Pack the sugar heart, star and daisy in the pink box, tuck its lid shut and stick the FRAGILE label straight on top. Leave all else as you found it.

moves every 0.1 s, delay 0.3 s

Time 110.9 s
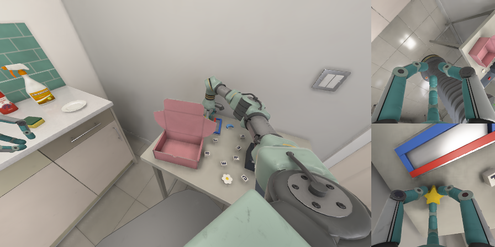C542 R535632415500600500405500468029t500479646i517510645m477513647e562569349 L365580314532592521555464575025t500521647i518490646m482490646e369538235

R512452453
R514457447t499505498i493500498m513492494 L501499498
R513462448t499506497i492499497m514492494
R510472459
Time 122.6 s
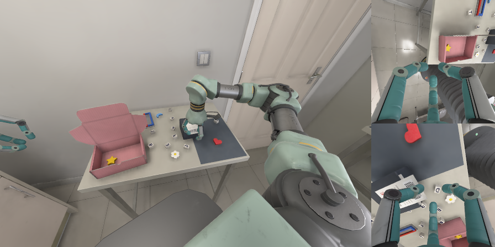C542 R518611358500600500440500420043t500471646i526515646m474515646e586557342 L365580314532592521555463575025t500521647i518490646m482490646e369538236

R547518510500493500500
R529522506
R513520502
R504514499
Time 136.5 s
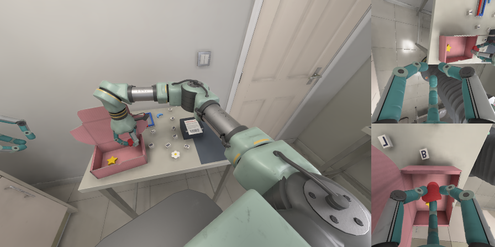C542 R435611341501600500488500401028t500479646i519511646m480511647e506554344 L365580314532592521555463575025t500521647i518490646m482490646e370538236

hold
hold
hold
R503499500
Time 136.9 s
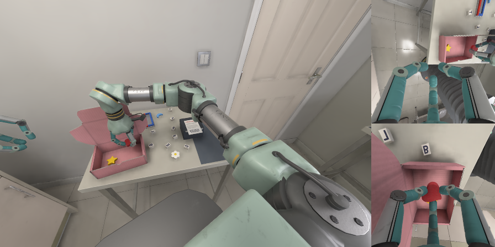C542 R434611341500600501489501401028t500479646i519511646m480511647e505554343 L365580314532592521555463575025t500521647i518490646m482490646e370538236

R504499501i491493496m510492495
hold
hold
hold
R500508498500501500500
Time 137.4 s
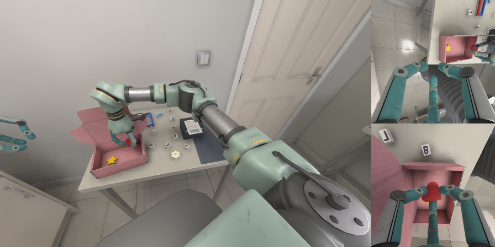C542 R435611341500600501489501401028t500479646i519511646m480511646e506554344 L365580314532592521555463575025t500521647i518490646m482490646e370538236

R499519498
R499536498499502500500
R499546499499502500500
R500548498
R501541498
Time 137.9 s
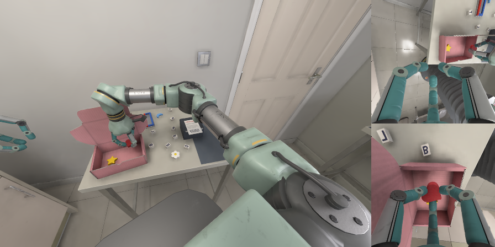C542 R434615341500600500488500401028t500479646i519511646m480511646e505558343 L365580314532592521555463575025t500521647i518490646m482490646e370538236

R501528499
R502516499t500506498i493495497m508495497
R501506499t500502499i498498499m503498499
Rt500499500i501500500m499500500
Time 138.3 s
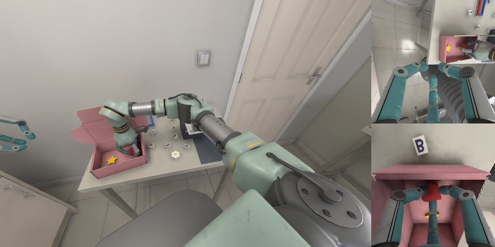C542 R434631341501600499487499401028t500479646i519511646m480511646e504568342 L365580314532592521555463575025t500521647i518490646m482490646e370538236

Rt500498500i502501500m498501500
Rt500497500i503502500m497502500
Rt500496500i503502500m496502500
hold
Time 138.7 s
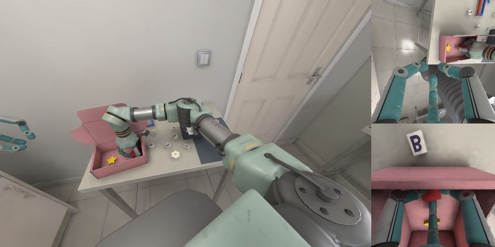C542 R434634341500600500487500401031t500477647i521512646m479511646e504569342 L365580314532592521555463575025t500521647i518490646m482490646e370538236

Rt500497500m496502500
R502499500
hold
hold
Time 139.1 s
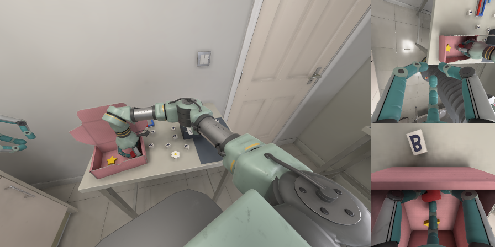C542 R434634341500600500487500401037t500474646i523513646m476513646e504569342 L365580314532592521555463575025t500521647i518490646m482490646e370538236

Rm499501501
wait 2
R501492499
R501482499t500501500
R502464499t500501500m501500500
R505451500500501500500t500495500i504503500m498502500
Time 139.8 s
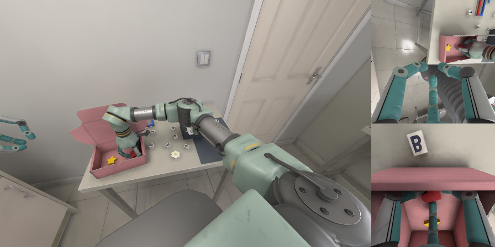C542 R434634341500600499487500401040t500473646i523513646m474514647e504569342 L365580314532592521555463575025t500521647i518490646m482490646e370538236

R515447500500503500500
R530453499500505500500i504502500
R550469500500507500500i502501500
R567483500500509500500
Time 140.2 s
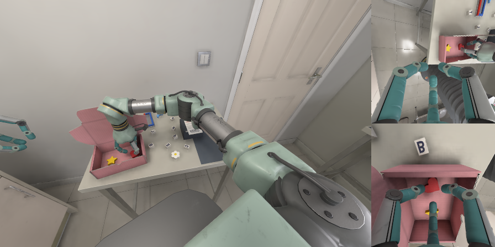C542 R435620341500600500486500401045t500469646i526515646m473515647e506560344 L365580314532592521555463575025t500521647i518490646m482490646e370538236

R579494500500511500500
R583498499500512500500
R581502499499512500500e576510507
R575506499499511500500e569513501
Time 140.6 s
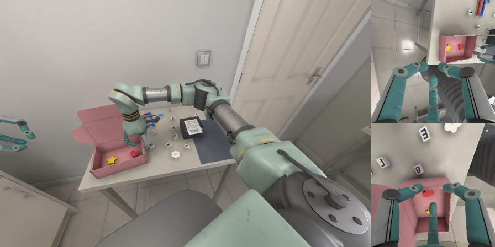C542 R455612341500600500476500403048t500468646i528516646m472516647e525556350 L365580314532592521555463575025t500521647i518490646m482490646e370538236

R559514499499509499500
R542521499500507499500
R522523499
R510519499
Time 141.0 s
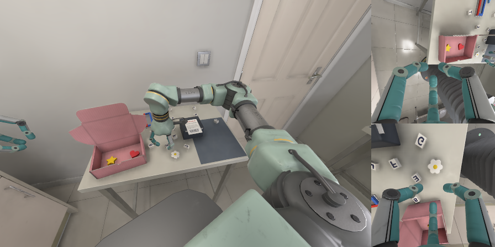C542 R481614341499600500463500407048t500468646i528516646m472516647e551559352 L365580314532592521555463575025t500521647i518490646m482490646e369538236

R502510499
R500504499
hold
hold
